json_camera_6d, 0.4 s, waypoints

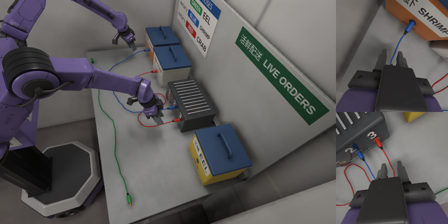R -37 30 834, 32 57 76, -2 80 -60, 30. L -228 -417 1170, 16 36 92, 66 65 -37, 30. Base. Camera 797, 12 -59 -80
{"right": {"position": [-0.037, 0.030, 0.834], "rotation": [0.947, -0.175, -0.270, -0.021, 0.803, -0.596], "gripper": 0.030}, "left": {"position": [-0.228, -0.417, 1.170], "rotation": [0.731, -0.670, 0.132, 0.663, 0.649, -0.373], "gripper": 0.030}, "base": [0.000, 0.000, 0.000]}

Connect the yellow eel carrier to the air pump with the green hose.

{"right": {"position": [-0.087, 0.149, 0.749], "rotation": [0.829, 0.168, -0.533, -0.496, 0.661, -0.563], "gripper": 0.030}, "left": {"position": [-0.332, -0.394, 1.148], "rotation": [0.340, -0.912, 0.231, 0.940, 0.328, -0.088], "gripper": 0.030}, "base": [0.000, 0.000, 0.000]}
